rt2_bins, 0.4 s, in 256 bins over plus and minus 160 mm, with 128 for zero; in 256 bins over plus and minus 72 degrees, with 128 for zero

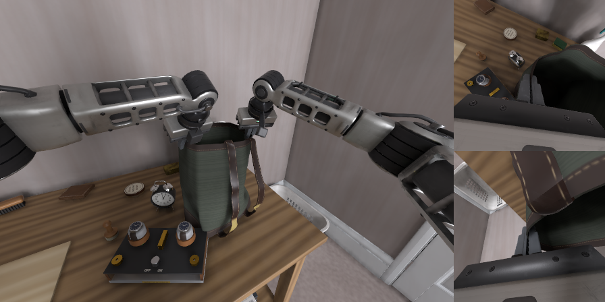R 639 -206 1119, 54 1 -84, -2 100 0, 2. L 591 19 1130, 57 26 -78, 45 -89 3, 2. Base. Head -12 27. Camera 130 -19 1333, 87 -18 -45, -21 -98 0

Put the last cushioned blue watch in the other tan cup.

0 129 129 129 128 128 128 254 128 128 128 128 128 128 255 128 128 128 128 128
